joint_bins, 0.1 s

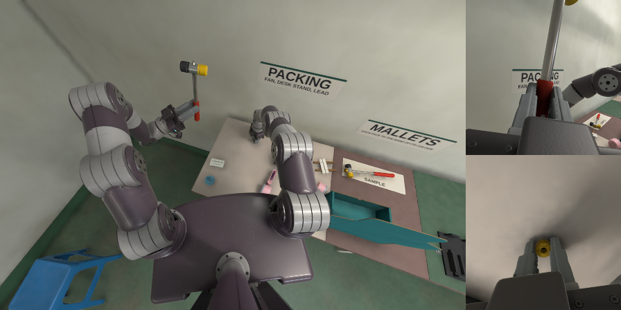R joints 3 79 25 36 0 41 -106, 562 -219 16, -1 0 -100, 98 21 -1, 20. L joints 15 46 18 103 -82 -106 8, 487 82 424, 31 -90 30, -93 -35 -10, 20. Torso joints 843. Base. Camera 8 -8 900, 46 -6 -88, -12 -99 0

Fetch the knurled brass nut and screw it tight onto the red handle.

128 115 134 137 128 127 127 1 129 130 128 127 124 130 128 0 128 128 128 128
